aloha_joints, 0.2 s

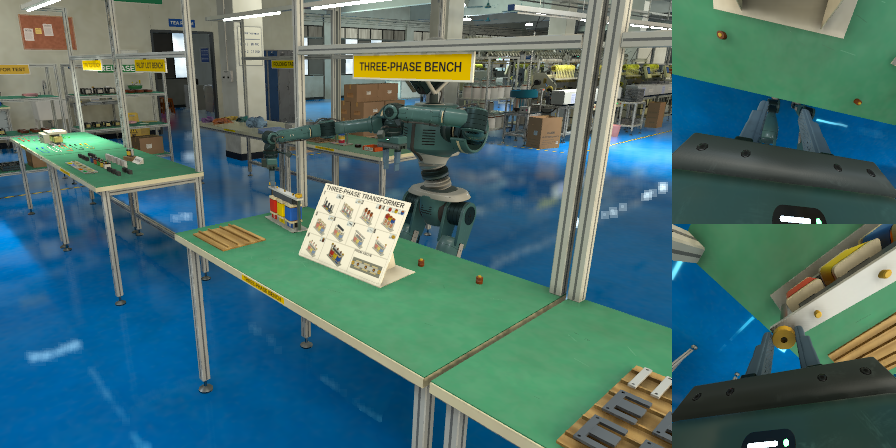R joints 78 54 -79 48 -96 87 24, 538 -521 971, -1 0 -100, 50 87 0, 30. L joints 107 36 -93 106 -75 93 -110, 420 123 1124, 0 0 -100, 0 -100 0, 43. Torso joints 461. Base. Camera 1843 1436 1506, -63 -72 -30, -75 66 0
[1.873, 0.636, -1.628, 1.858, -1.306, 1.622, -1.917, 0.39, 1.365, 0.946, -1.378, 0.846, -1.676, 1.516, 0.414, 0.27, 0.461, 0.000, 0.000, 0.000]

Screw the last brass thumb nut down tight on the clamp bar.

[1.873, 0.635, -1.628, 1.856, -1.306, 1.622, -1.918, 0.39, 1.357, 0.943, -1.363, 0.842, -1.687, 1.514, 0.918, 0.00, 0.460, 0.000, 0.000, 0.000]
